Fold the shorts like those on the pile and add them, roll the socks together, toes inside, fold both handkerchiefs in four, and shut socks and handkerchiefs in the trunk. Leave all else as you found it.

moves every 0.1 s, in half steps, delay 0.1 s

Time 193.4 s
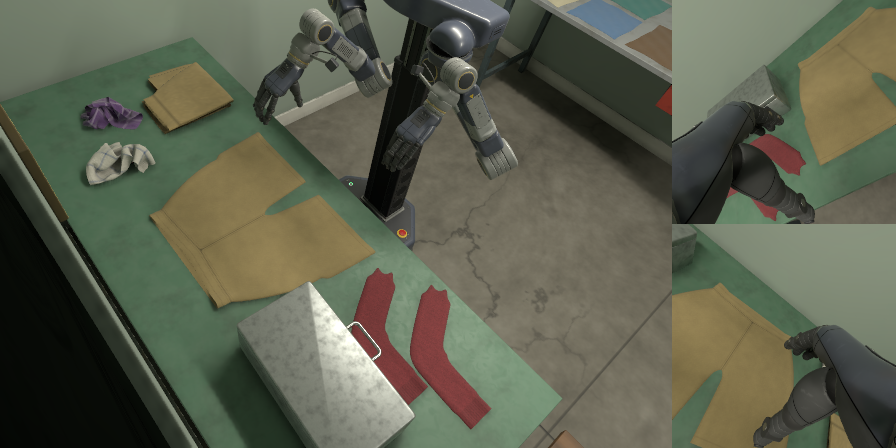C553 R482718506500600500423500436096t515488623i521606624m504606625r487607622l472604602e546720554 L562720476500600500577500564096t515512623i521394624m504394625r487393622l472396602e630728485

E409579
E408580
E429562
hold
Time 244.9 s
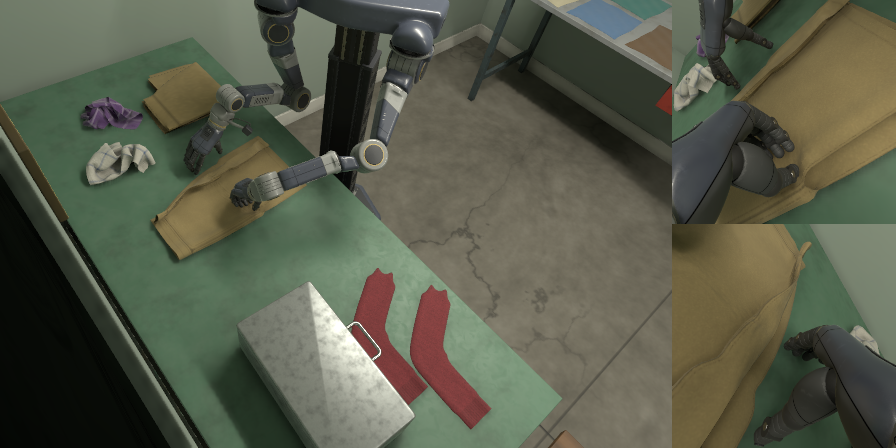C553 R418800532488598512440503420096t515489623i521604625m504605625r487605622l472603603e487780598 L459801489499600500566501425015t515468624i521439626m504438625r488437622l472435610e544745495

R484494515
R483490514
R483486514 Li499498500m499499501
R484480512
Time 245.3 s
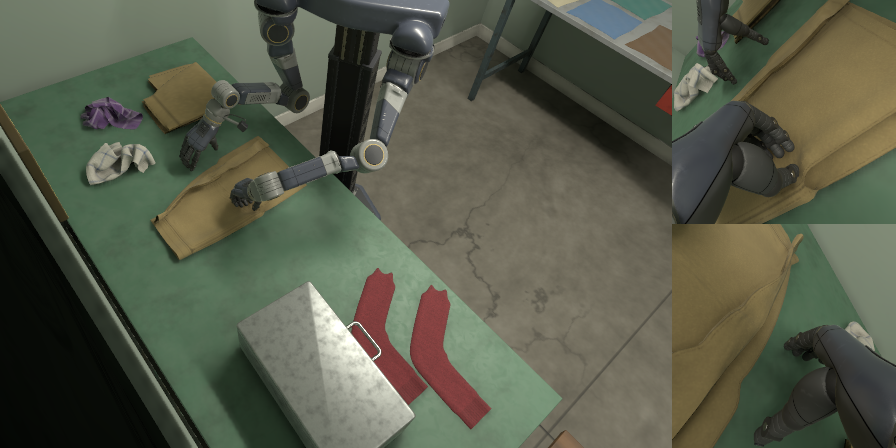C553 R414799535488598512440503420096t515489623i521604625m504605625r487605622l472603603e486780597 L459801489499600500566501425015t515468624i521439626m504438625r488437622l472435610e544745495

R487472510
R492464506
R495458504
R498456504 Li501498500
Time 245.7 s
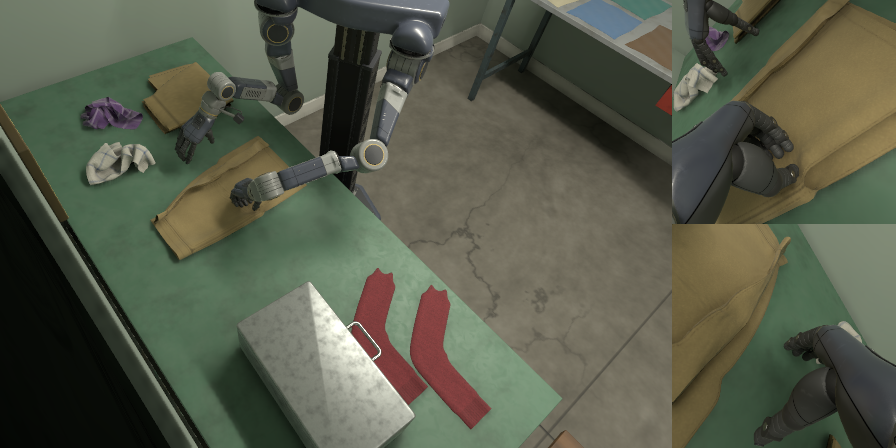C553 R411792537488598512440503420096t515489623i521604625m504605625r487605622l472603603e481781596 L459801489499600500566501425015t515468624i520438625m504439626r488437622l472435610e544745495

R498458504 Lm500498500
R498474501 Li501498501
hold
hold
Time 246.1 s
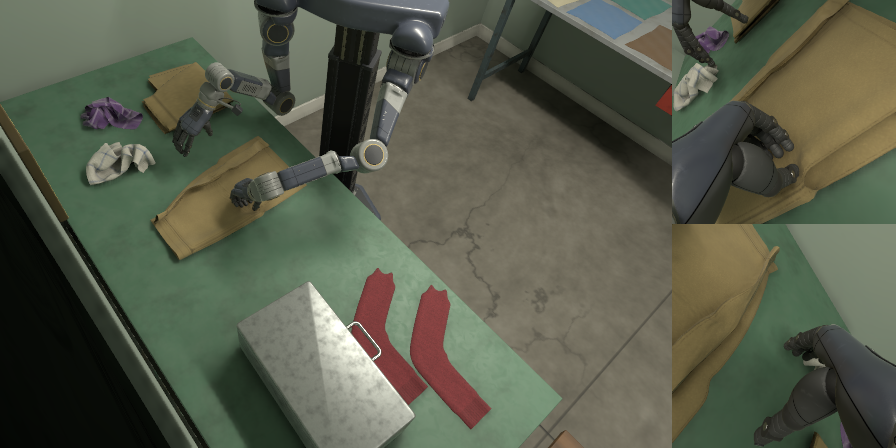C553 R411785537488598512440503420096t515489623i521604625m504605625r487605622l472603603e473782595 L459801489499600500566501425015t515468624i521438625m504438625r488437622l472435610e544745495

Lm501499501
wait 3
R500500500 Lt499502500
Lm499499501
hold
Li500498501
hold
R524498491498502501500
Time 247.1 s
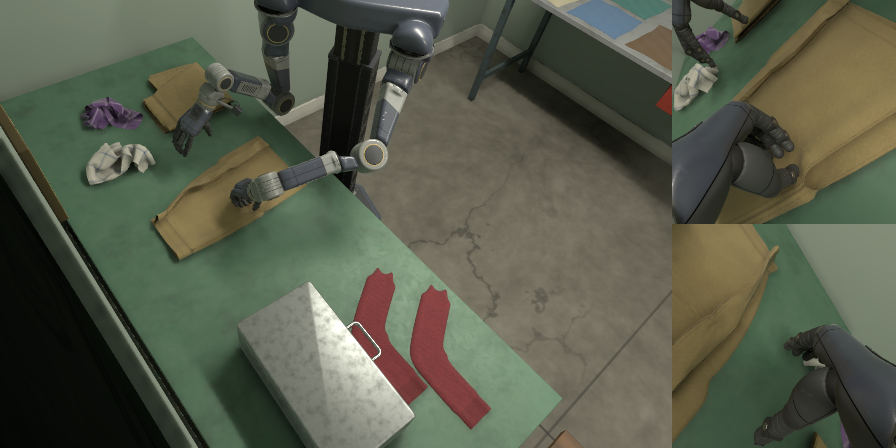C553 R411786537488598512440503420096t515489623i521604625m504605625r487605622l472603603e473782595 L459801489499600500566501425015t515469624i521438626m504438625r488437622l472435610e544745495

R565498476497502500500 Li500498500
R591496466498502497500
R594496467498502497500 Lt499501501
R585498469496502498500
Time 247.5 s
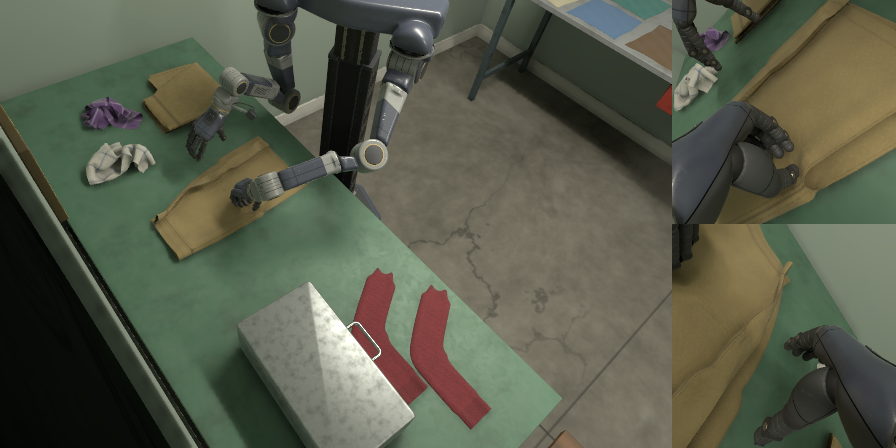C553 R425785531489599511439502421096t515489623i521604625m504605625r487605622l472603603e478782597 L459801489499600500566501425015t515469624i521438625m504438625r488437622l472435610e544745495

R577500475498502497500 Li500498501
R568498479496502495500 Lm500498500
R559500484e507500505
R551504490498500497500
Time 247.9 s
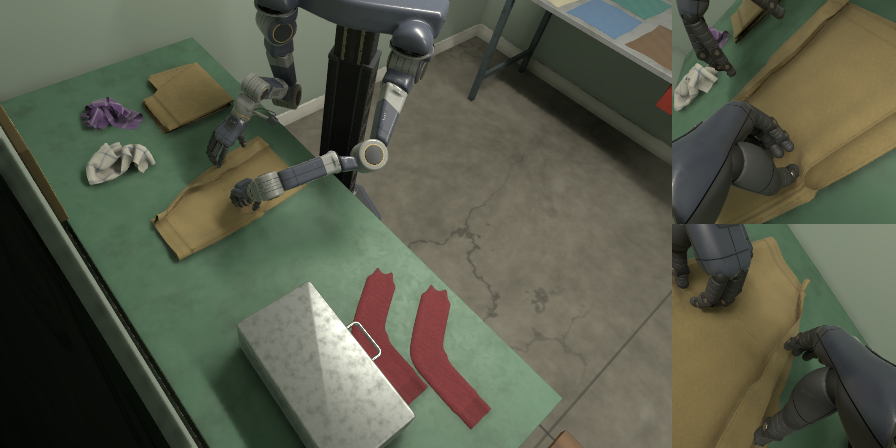C553 R441785526491599508438501422096t515489623i521604625m504605625r487605622l472603603e480781600 L459801489499600500566501425015t515468625i521438626m504438625r488437622l472435610e544745495

R543512497
R537524499499500498500
R533540500
R527548502 Li500498500
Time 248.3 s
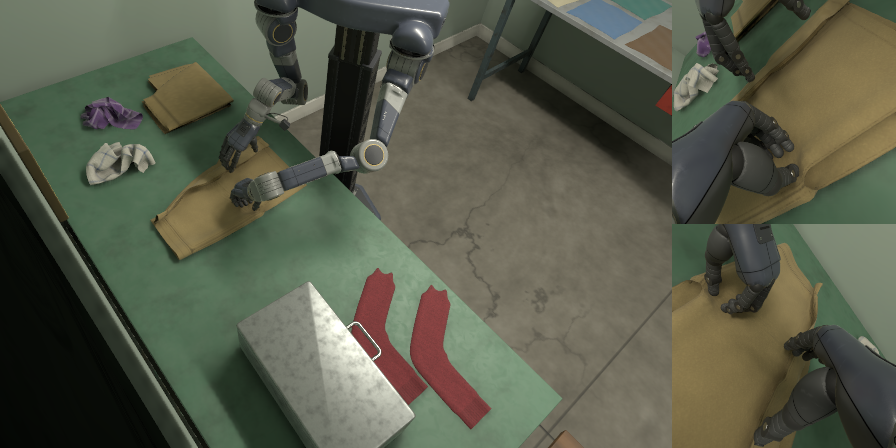C553 R450789525492599508438501422096t515489623i521604625m504605625r487605622l472603603e486780604 L459801489499600500566501425015t515468625i521438626m504438625r488437622l472435610e544745495

R515546503
R504538505
R493530508
R486518511 Lt500503500m501500501
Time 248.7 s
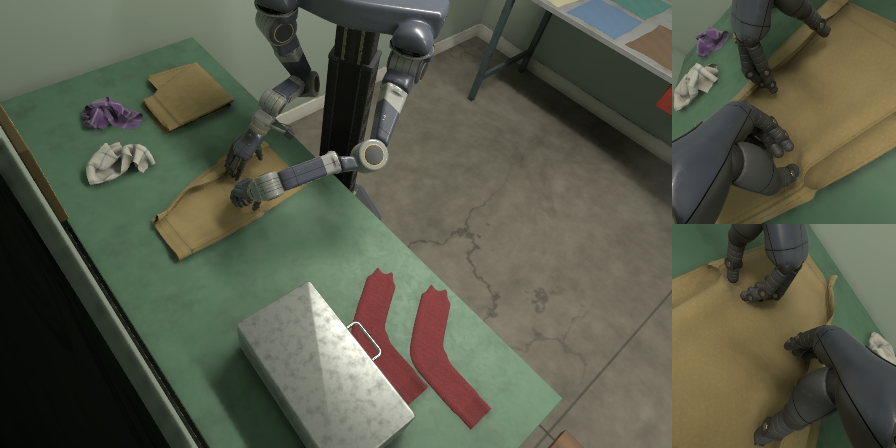C553 R453798525492599508438501422096t515489623i521604625m504605625r487605622l472603603e496776610 L459801489499600500566501425015t515468625i521438625m504438625r488437622l472435610e544745495

R483508514
R482502516e497498510
R481500518e493500511 Li500499501m500499501
R476498519
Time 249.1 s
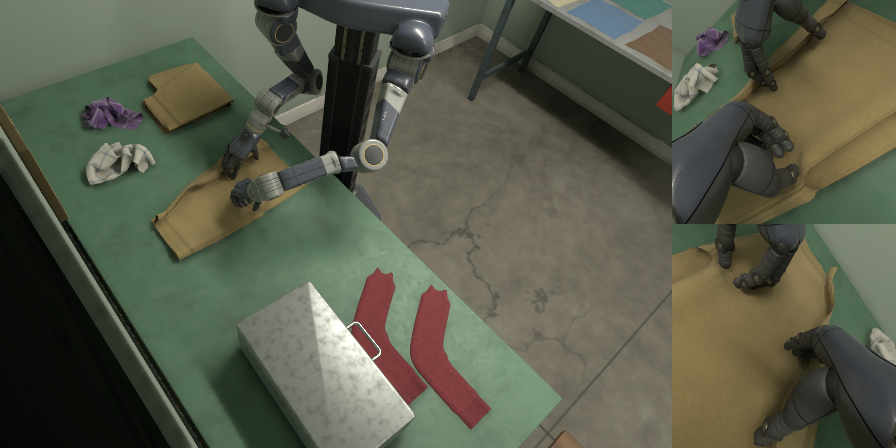C553 R449800528492599508438501422096t515489623i521604625m504605625r487605622l472603603e498774613 L459801489499600500566501425015t515468624i521438625m505438625r488437622l472435610e544745495

R475498523
R473500524e499498508
R471500525e493500508
R469498525e500498503 Lm499499500
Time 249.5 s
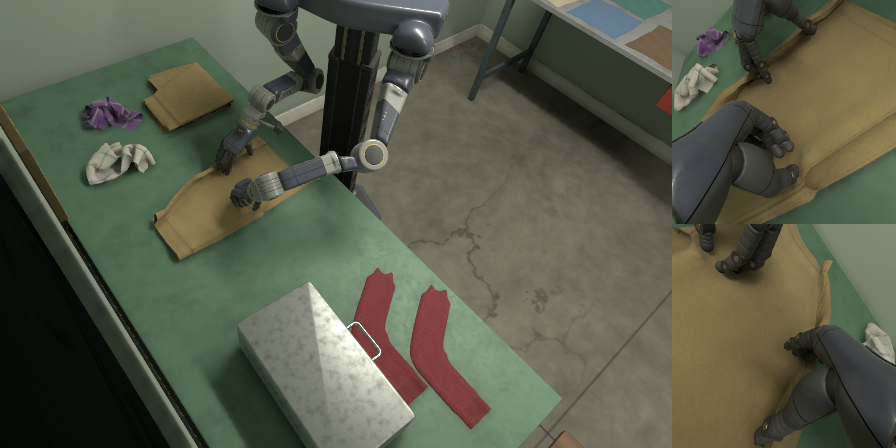C553 R443800533492599508438501422096t515489623i521604625m504605625r487605622l472603603e499773614 L459801489499600500566501425015t515469624i521439626m505438626r488437622l472435610e544745495

R468498528e503498500
R468500528e498500504
R470500526e495500504 Li501498500
R469500525e496500501 Lt499501501
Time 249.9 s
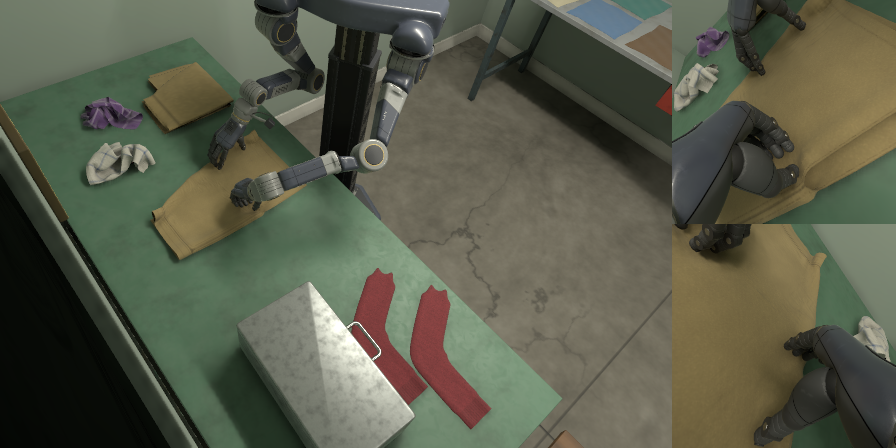C553 R436800539492599507438501422096t515489623i521604625m504605625r487605622l472603603e499773615 L459801489499600500566501425015t515469624i521439626m504438625r488437622l472435610e544745495

R471500525e492502503
R471500525e491504502
R472498522
R473498521 Lm500499501
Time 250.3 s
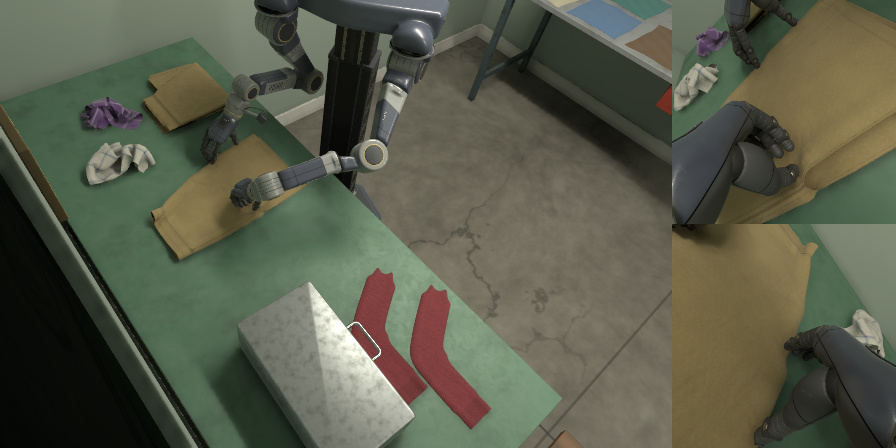C553 R429800544492599507438501422096t515489623i521604625m504605625r487605622l472603603e497773616 L459801489499600500566501425015t515468625i521438625m504438625r488437622l472435610e544745495

R478500520 Li500498501
R481500518
R484496515
R487486513 Lt499502500
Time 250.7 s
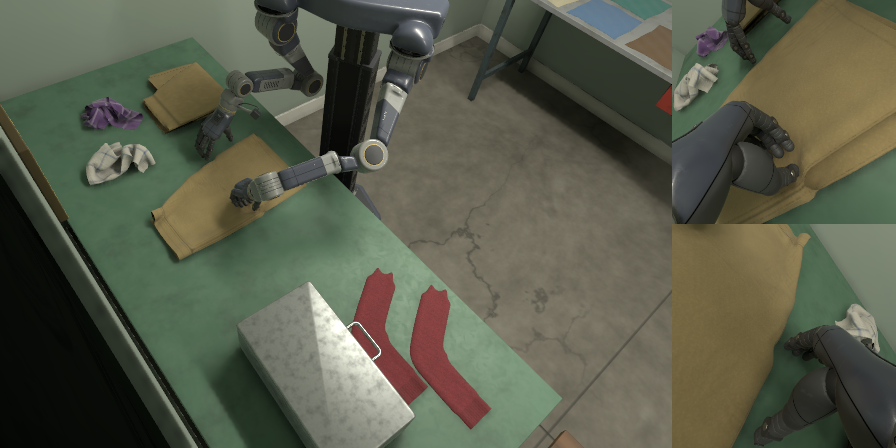C553 R424800548492599507438501422096t515489623i521604625m504605625r487605622l472603603e498774614 L459801489499600500566501425015t515468625i521438626m504438625r488437622l472435610e544745495

R487468513
R489452511
R490442510 Li499498500m501499501
R494452505
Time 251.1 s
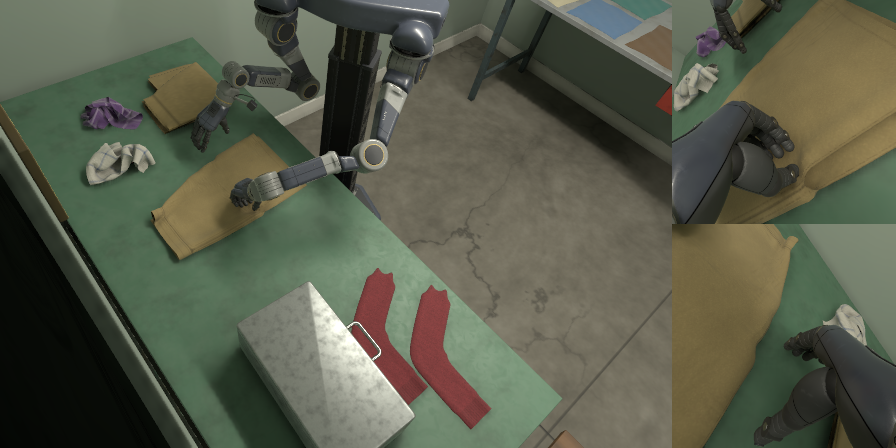C553 R422792550492599507438501422096t515489623i521604625m504605625r487605622l472603603e495776610 L459801489499600500566501425015t515468624i521438626m504438625r488437622l472435610e544745495

hold
R501496502
hold
Lm499498500
R501498494t500503501i500498501m500497500r500497500l500499501 L503494500499494498500t500504500i501497501m499496500r500499500l500499500
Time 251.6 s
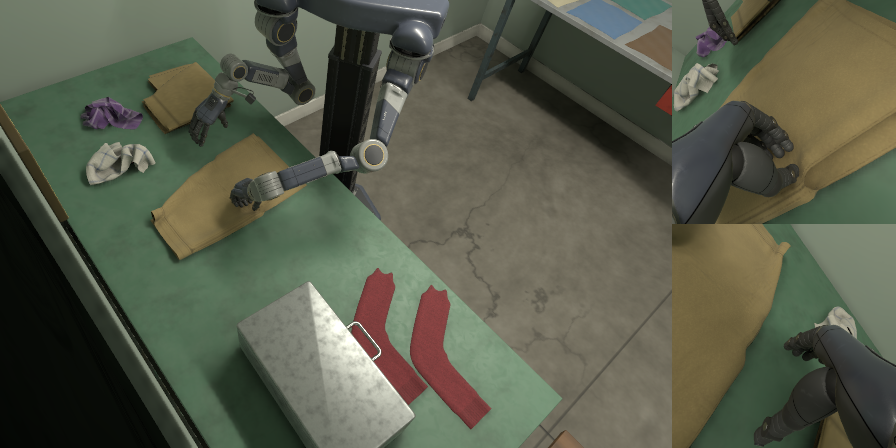C553 R421787551492599508438501422096t515489623i521604625m504605625r487605622l472603603e491778607 L459801489499600500566501425015t515468624i520438625m505438626r488437622l472435610e544745495

R503496485 L506466498499484498500
R505494481t500503501m500501500r500496500l500498501 L506452495499476498500t500507500i501495500m500495500r500497500l500497500
R507494479499500498500t500508502i500497501m500501500 L504458499502472499500t500502500i500498500m500498500
R507494479498500497500t500503500i500499500m500497500r500497500 L504472502502470499500t500502500i500497500m500498500r500496500l500495500
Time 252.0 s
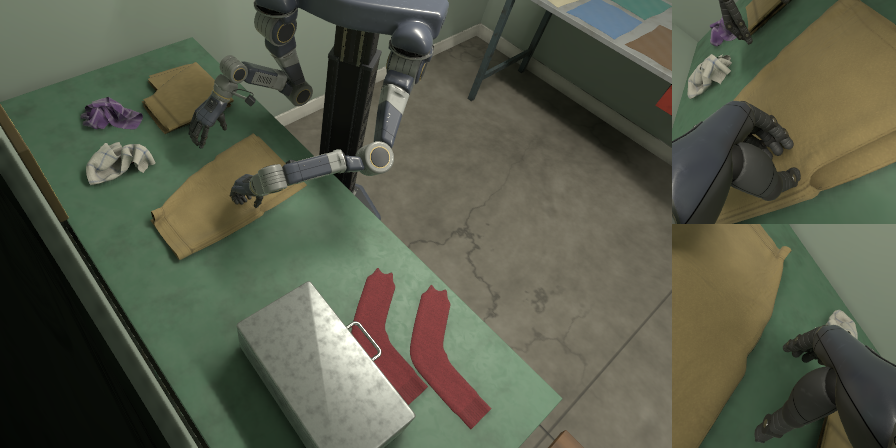C553 R421787547493599508438501422095t515492624i521601626m504603625r488601622l472601604e489779606 L459794488500600500575499434025t515474624i521434626m504433625r488435622l472433610e548745493

R505496481498500497500i500499500 L501482502502470499500i500499500
R505496481496500498500t500500499i500500499m500495500r500497500 L500486500503468500500t500503500i500497500m500497500r500495500l500495500e525504496
R505496481496498498500 L500488500501468502500
R505496481496498495500t500502500m500496500r500497500 L502488499500468500500t500504500i500496500m500495500r500495500l500496500
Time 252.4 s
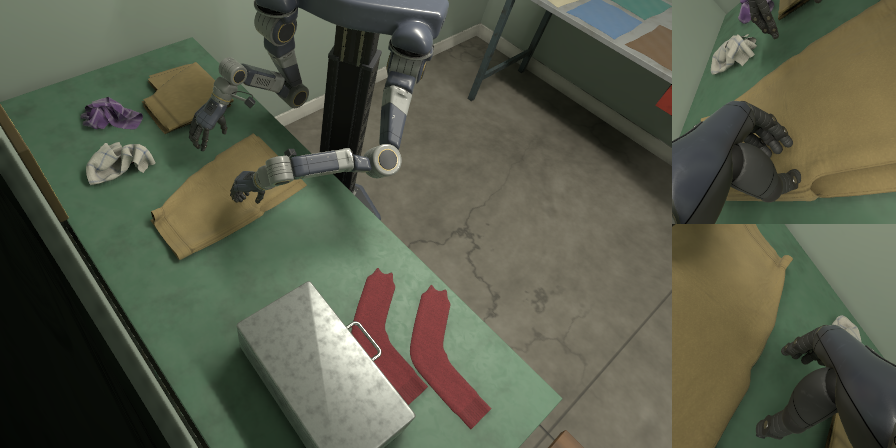C553 R422786543495600505438501422086t515496624i521595627m504599625r488598622l472600604e485780604 L459791488501600502589500454029t515475624i521431626m504431625r488430622l472428610e554746493

R506496482496500495500 L501488502502470499500m500497500
R506498482498500497500t500503500i500507498m500499500l500503499 L501490502503470500500t500505500i500495500m500495500r500496500l500496500
R505498481498498497500t500513501i500501500m500498500r500499500 L501490502501468502500
R505498481496498495500t500503500i500501498m500497500r500497500l500497502 L501492502500468500500t501505500i500495500m500496500r500496500l501496500
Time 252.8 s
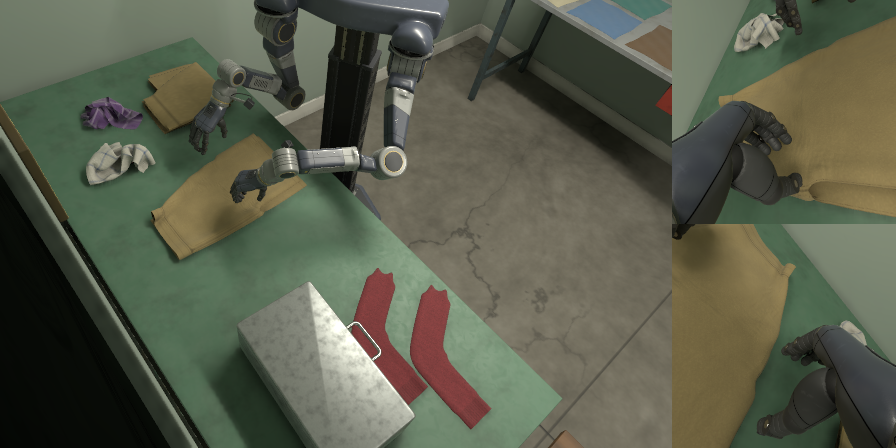C553 R423785538498600503438501421082t515499625i520597627m504596625r488596621l472602603e482781602 L459788488500600503597501476039t514480624i521426626m504426626r488425622l472424610e558748493

R505498483495500497500t500501500i500500499m500499500r500499500l500493503 L500492500502468499500
R505496483496500498500t500508500i501500500m500496500r500498500l500493503 L500494500503468500500t500505500i500496500m500496500r500496500l500495500
R505496483498500497500t500499499i500498499m500497500r500498500l500499501 L501494502503468500500t500503500e508502501
R505498483496500495500t500499499i500497499m500496500r500496500l500497502 L501494502502470499500t500505500i500496500m500495500r500495500l500496500
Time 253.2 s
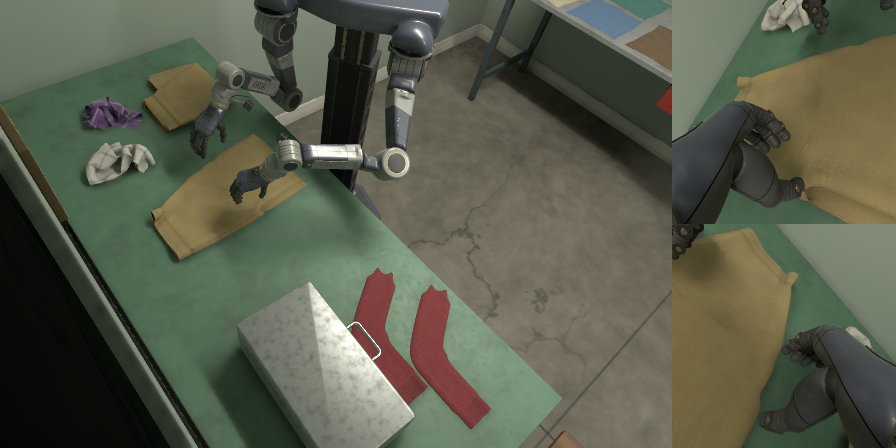C553 R424785534500600501439501421072t515507625i521597626m504592625r488594621l472595607e480781600 L459787488499600504600501501048t515485624i521421626m504422626r488421622l472419610e561749493

R505498483496498495500t500498500i500503499m500499500 L500494500500470500500t500503500
R506498485498498497500t500510500i500500501m500497500r500497500l501495502 L500496503500468500500t500505500i500496500m500496500r500495500l500496500
R506498485496498498500t500501500i500495500m500498500 L501498502503468500500t500503500
R506498485495500497500t500499500i500490500m500497500r500497500l500498501 L500498503503468500500t500505500i500495500m500496500r500496500l501498500
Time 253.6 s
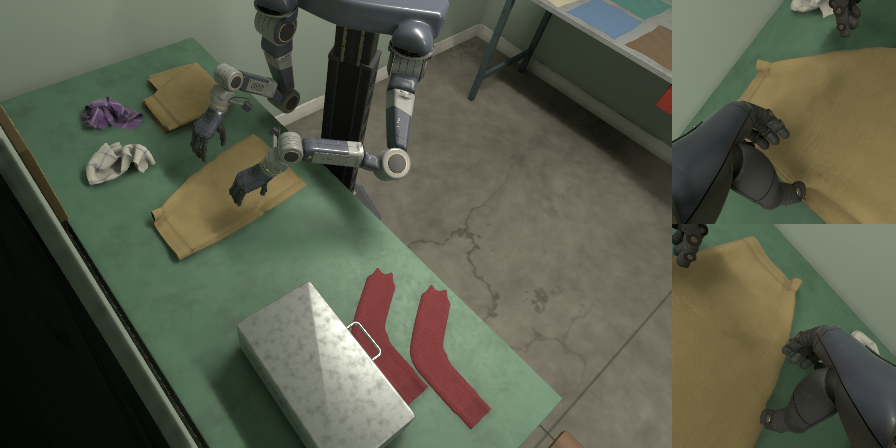C553 R425785530503600498440501420068t515510625i521595626m504589625r488590621l473591609e477782598 L459786488499600505597500524057t515490624i521417626m504417626r488416622l472414610e562750494

R506498485496500495500t500503500i500499500m500497500 L498498501502468499500t500503500l500497499
R504500489t500499500i500501500m500499500 L500498500500476500500
R502500496t500501500i500500499
Rt500506500i500495500m500498500 L501498502500498500500
